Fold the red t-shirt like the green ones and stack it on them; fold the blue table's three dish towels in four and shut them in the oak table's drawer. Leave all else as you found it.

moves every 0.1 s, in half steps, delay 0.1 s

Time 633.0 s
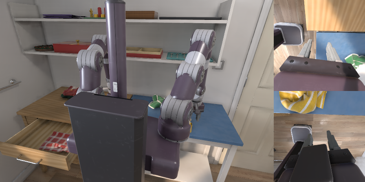C525 R589641445507599512600493498050e569517419 L462643492502599514536486592050e454526450

B516454508
B515458508
B513462507
B512467506
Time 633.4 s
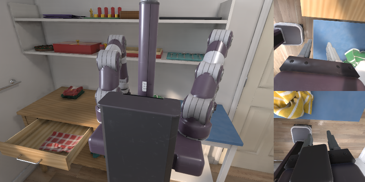C525 R608641449506599512600493500050e589517422 L480643493502599514534486593050e473526451

B510472505
B508477504
B506481503
B505486502
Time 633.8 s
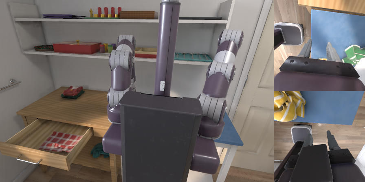C525 R619641451506599512600493502050e602517424 L491643493501599514532486594050e485526451

B503492501
hold
hold
hold
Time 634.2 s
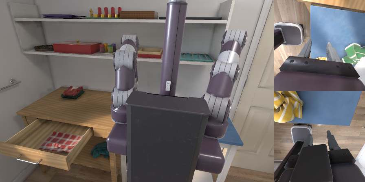C525 R622641452506599512600493502050e606517425 L494643494501599514532486594050e489526452

hold
hold
hold
R499498498500500500500
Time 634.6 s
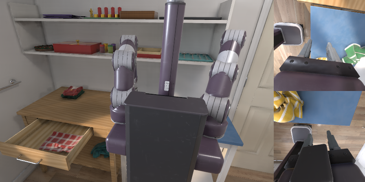C525 R622641452506599512600493502050e606517425 L493643493501599514532486594050e489526452

R498498501502498499500
R499498504501496497500
R499500511503494497500
R501500516503490497500
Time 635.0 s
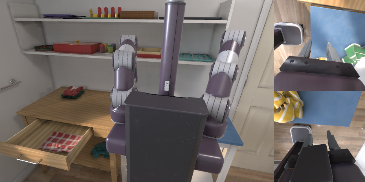C525 R622641453507599513600492504050e605517425 L493643493501599514532486594050e489526452

R503500522505488494500
R504500526506486494500
R503500529506482492500
R503502530503480491500
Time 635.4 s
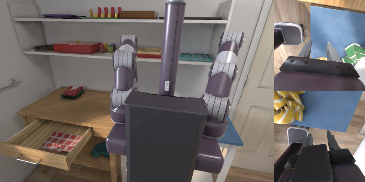C525 R622641458510598517598488513050e605519427 L493643494501599514532486594050e489526452

R506502532503480489500
R506502532501478485500
R505502530499476484500
R504502526495476483500
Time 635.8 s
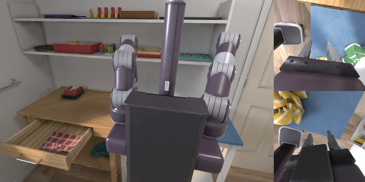C525 R624643465515596522593479529050e604521430 L493643493501599514532486594050e489526452

R503504522491476484500
R499508517487476485500
R495508512486474488500e485516517
R490510507484472490500
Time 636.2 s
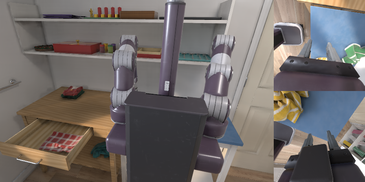C525 R624644470522596519583472547050e601524435 L493643494501599514532486594050e489526452

R484512503483472493500
R479514500482472495500
R473516500481470500500
R466514500482470504500
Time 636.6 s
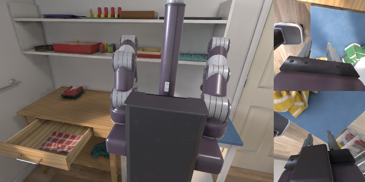C525 R620648471523597511570475567050e598527438 L493643493501599514532486594050e489526451

R465514501483470507500
R460516500486472509500
R456514501488472510500
R454512500490474514500
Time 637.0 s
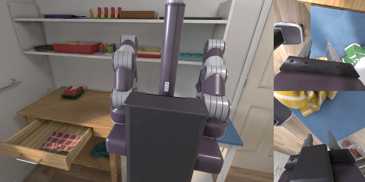C525 R613651472517598504555487583050e595530442 L493643493501599514532486594050e489527451

R456512501492476515500
R457510503494478514500
R461508504497480511500
R466506505499482511500
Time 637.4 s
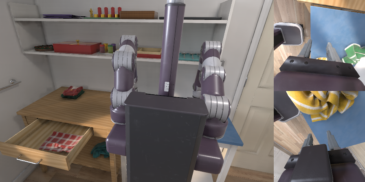C525 R603653473507600500540497592050e593532444 L493643494501599514532486594050e489526451

R472504505499486511500
R480502502499490509500
R486500502500492506500
hold
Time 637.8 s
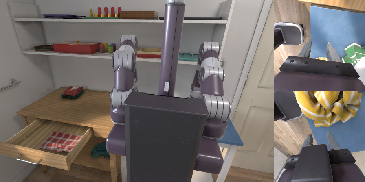C525 R598655474501600499531500595050e591533445 L493643494501599514532486594050e489526451

R497498499
hold
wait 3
R501500497
R503500497
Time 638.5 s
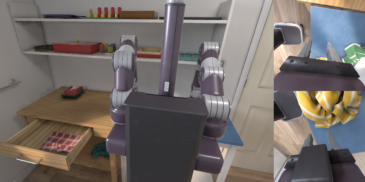C525 R597655474500600500530500595050e591533445 L493643494501599514532486594050e489526451

hold
hold
hold
R500530500500504500500
R502562499502510499496
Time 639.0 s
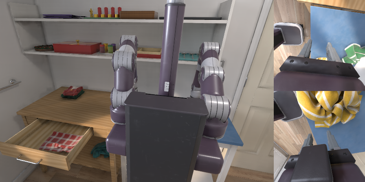C525 R598655474500600500530500595050e591533445 L493643494501599514532486594050e489526451

R504576501502512499500
R504574501500510500496
R503574501502510499500
R502570499502510499500
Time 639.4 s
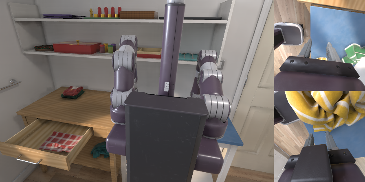C525 R598670474500600499537501593042e593546452 L493643494501599514532486594050e489526451

R501542497502506499500
hold
R499500498
hold
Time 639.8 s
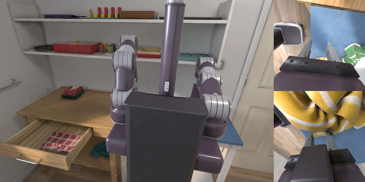C525 R599679474500600500541500591042e594554455 L493643494501599514532486594050e489526451

hold
R500504500
R500510500
R499514498
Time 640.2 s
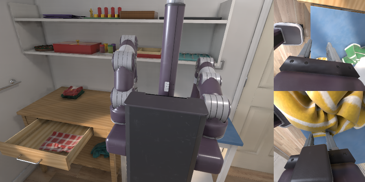C525 R599680474500600500541500591042e594555455 L493643493501599514532486594050e489526451

R499516496
R499514498
R501512497
R501508497
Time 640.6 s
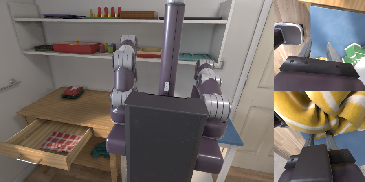C525 R598683474500600500541500591042e594558456 L493643493501599514532486594050e489526451

hold
hold
hold
R503506503498500501494
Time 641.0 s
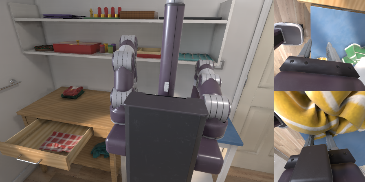C525 R599684474500600501541499591042e595558456 L493643493502599514532486594050e489527451

R504506507498500501490
R504504507498502501493
R505504509498502501490
R507504508
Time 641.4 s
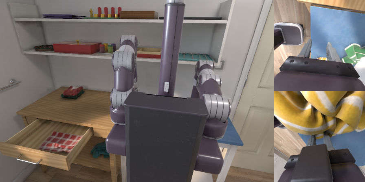C525 R599683476500600501542499591022e595559456 L493643493502599514532486594050e489527451

R506504506500500500493
R505504509
R504504505498500501494
R504504505
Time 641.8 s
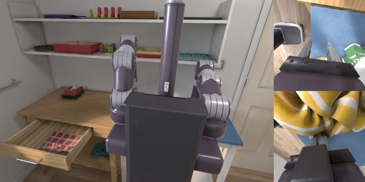C525 R600684478500600501542499591014e595559456 L493643493502599514532486594050e489527451

R503504501
R503504501500500500495
R503504503
R502504499
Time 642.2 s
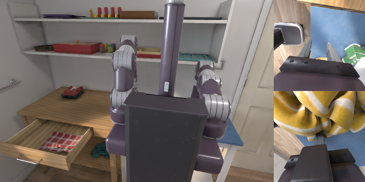C525 R600684479499600500541500591000e596560456 L493643493502599514532486594050e489527451

hold
hold
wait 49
R501476497
R501450497499500498521
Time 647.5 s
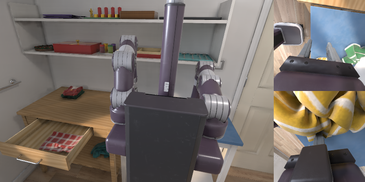C525 R600683479499600500541500591000e596560456 L493643493502599514532486594050e489527451

R498458494
R496480489500498500532
R493492483500496500500
R491496478500496500521
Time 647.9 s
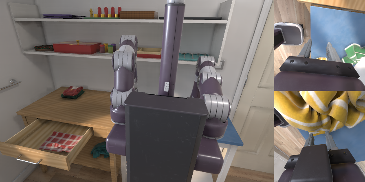C525 R600676478500600500541500591041e595553454 L493643493501599514532486594050e489526451

R487498473
R486498469500498500500
R490498476
hold
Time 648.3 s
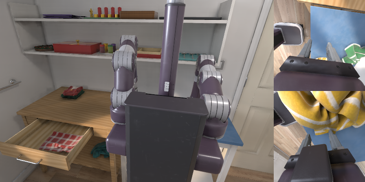C525 R598676472500600500539500592062e594551454 L493643494501599514532486594050e489526451

hold
hold
hold
R499510498
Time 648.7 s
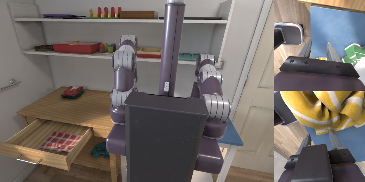C525 R597676472500600500539500592062e594550454 L493643494501599514532486594050e489526451

R499520498
R499524498
R499524498
R500524500
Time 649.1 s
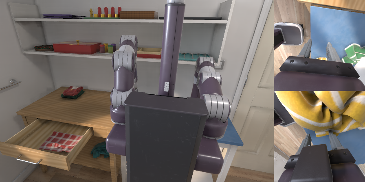C525 R597680471500600500539500592062e594554455 L493643494501599514532486594050e489526451

R499522498
R499512498
R501504497
R501504497
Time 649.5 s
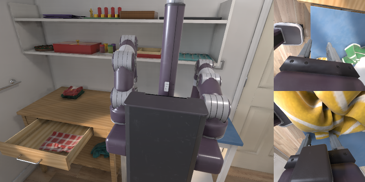C525 R597683472500600501539499592062e594557456 L493643493502599514532486594050e489526451

hold
R501504497498500501488
R504504505
R507502515498500501477
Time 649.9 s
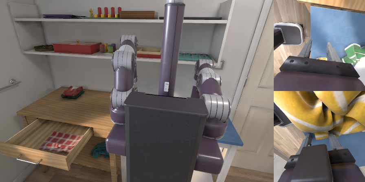C525 R598684472500600501538499592050e594558456 L493643493502599514532486594050e489527451

R510502518
R510502518500500500490
R507502517500500500490
R506502513500500500490
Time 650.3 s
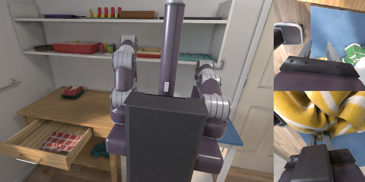C525 R599684476500600500538500592026e595559456 L493643493502599514532486594050e489527451

R506502511500500500490
R504504507500500500492
R504502507500500500492
hold
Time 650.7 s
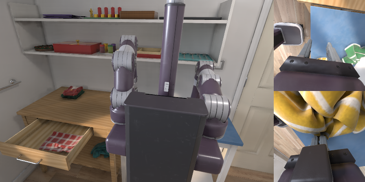C525 R600684478500600501538499592008e595559456 L493643493502599514532486594050e489527451

hold
hold
R503502501
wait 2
R499476503502500499500 L510498512510494497500
R495448504504498499500 L521498525517488495500
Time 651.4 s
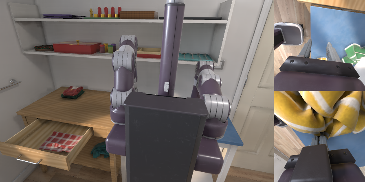C525 R600683478500600500538500592008e595559456 L493643493502599514532486594050e489527451

R490434501506498498495 L522498529521484493500
R489434499506498498500 L519498527521484493500
R491436499504498499500 L518498524522484491500
R492436501504500499500 L518498524522486489500
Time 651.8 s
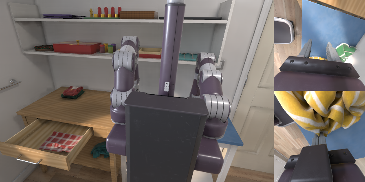C525 R599671479501600504537496593005e593548453 L497644500503596528521472594050e491527451

R492436502508500498500 L519498526522486489500
R492438501510498499500 L519500526522486489500
R491440499512498498500 L516498524524486488500
R494442500512498498500 L514498525523488486500
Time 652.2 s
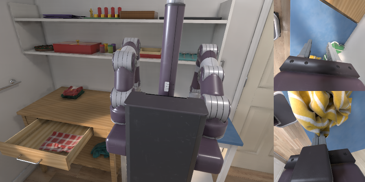C525 R597656479502599511536489593005e590536447 L501644506507589545507455589050e492529451

R494442500511498496500 L514498525521488487500
R492440501511498496500 L514498523521488487500
R492440501514498498500 L514498523522488484500
R493442498514498498500 L513500521522488484500
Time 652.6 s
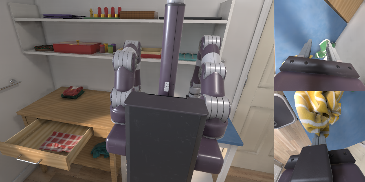C525 R595644480504598520534480592005e588525440 L504643512510580559494441580050e493533452

R496444499512498498500 L512498517522490484500
R496444499512500498500 L512498511520490483500
R496444499512500498500 L511498507519490481500
R497444499513498496500 L511500503519492481500
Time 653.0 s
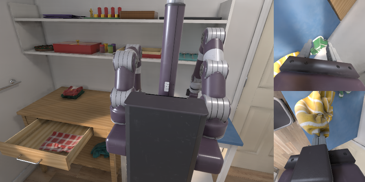C525 R594632480505595529534471589005e585516430 L507643516514568572480431570050e494538454

R499442496513498496500 L511500496512500479500
R498442494514498498500 L513500494503506476500
R499442492514498498500 L512500492499510471500
R501444491513498496500 L515502489497512471500
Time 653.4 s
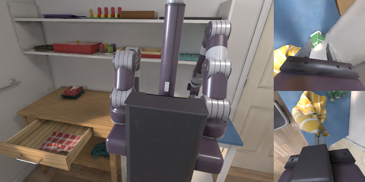C525 R594619479507592539531461586005e583509420 L510644516525560576468431565050e493542455

R501442491513498496500 L517504486495514472500
R503442489513500496500 L517504486495514472500
R502444487513500496500 L518504484495512470500
R502446487513498496500 L518502484495512470500
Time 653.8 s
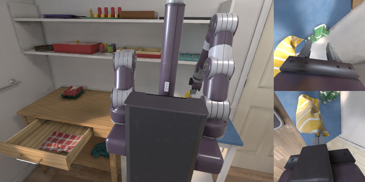C525 R594608478509588547530452583005e581503408 L513644514542556572461439569050e487545458

R502446487513498496500 L517504482495514472500
R502446487513500496500e489490440 L517504482495514472500
R503448489513500496500e490494442 L515504481493512473500
R503452489513500496500e490496449 L513504481493512473500
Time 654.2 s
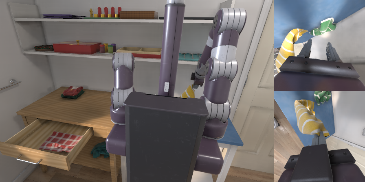C525 R595596475511581557527442577005e579499395 L518646510561546564456453576050e482551461

R503454491511498496500e492496456 L511502482491516480500
R504454492510498497500e492496461 L509502482485520486500
R504456492510500497500e492496463 L508502479484522488500
R504458492510500497500e492498463 L507504475484520490500
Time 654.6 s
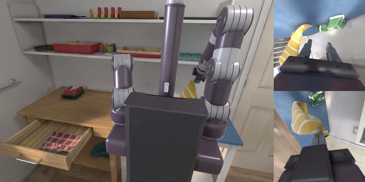C525 R595586474513576563525436572005e577498384 L520646507575541552460466585050e478555464

R502456493509498495500 L506504473484520490500
R501458491509498495500 L503502470484520488500
R503460491508500498500 L502502468484522488500
R504462492510500497500 L502502468484522488500
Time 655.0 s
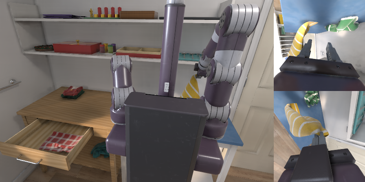C525 R596577473515572568522430568005e575498376 L521647501585540535471480594050e474557467

R505462494509500495500 L504502465484520488500
R505464494509500495500 L503502463484520488500
R504464492509500495500 L501502464483520486500
R502468493510498497500 L499504465486520488500
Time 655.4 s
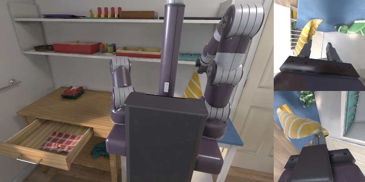C525 R596570472517567572520426564005e574499370 L522648495591536519483492598050e471561469

R503478495 L500502475491512492500
R503492497502500499500
R501498497 L501498497
hold
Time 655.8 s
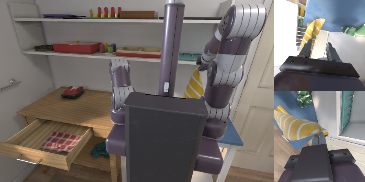C525 R597566471517564575519423562005e573500366 L522649490595531508492500600050e469564470

hold
hold
hold
L502498499
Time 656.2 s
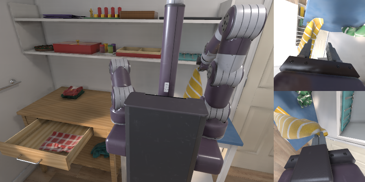C525 R597566471517564575519423562005e573500366 L522649490595531508492500600050e469564470

hold
hold
hold
hold
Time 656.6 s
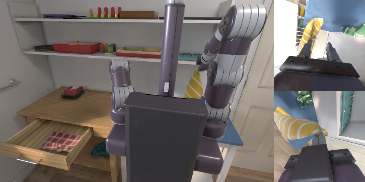C525 R597566471517564575519424562005e573500366 L522649490595531508492500600050e470564470

hold
B497500500
B485500500
B469500500
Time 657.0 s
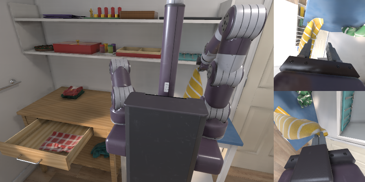C525 R597566471517565574519424562005e573500366 L522649490595531508492500600050e470564470

B456500500
B451500501
B454500501
B464500500
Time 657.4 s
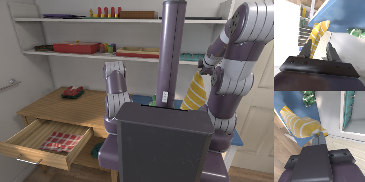C525 R592566454517564575519423561005e568500348 L518648473595531508492500600050e465564453

B480500500
hold
hold
hold
